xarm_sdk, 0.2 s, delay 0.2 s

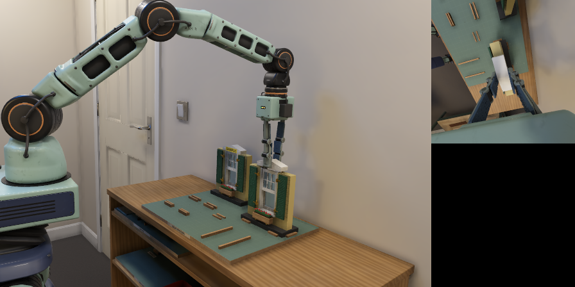R 628 -160 214, 0 -1 -100, 100 8 0, 27. Base. Camera -89 -935 451, 55 82 -18, 83 -55 3
arm.set_servo_cartesian([627.6, -159.9, 213.6, 179.8, 0.5, 94.4])
arm.set_gripper_position(165)
base.move(0.0, 0.0, 0.0)

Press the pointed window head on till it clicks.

arm.set_servo_cartesian([627.7, -159.8, 203.7, 179.8, 0.5, 94.3])
arm.set_gripper_position(2)
base.move(0.1, 0.0, 0.0)
